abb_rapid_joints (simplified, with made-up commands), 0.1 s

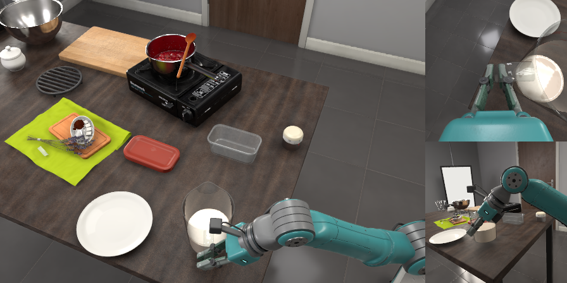R joints -51 26 100 -7 -81 5, 792 556 913, 54 47 -70, 68 -73 4, 9. Camera 524 828 1704, 46 -51 -73, -74 -67 0
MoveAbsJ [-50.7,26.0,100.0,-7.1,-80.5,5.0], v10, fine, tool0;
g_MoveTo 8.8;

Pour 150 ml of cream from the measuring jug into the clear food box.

MoveAbsJ [-50.9,26.1,100.1,-7.7,-80.7,4.7], v30, fine, tool0;
g_MoveTo 0.0;
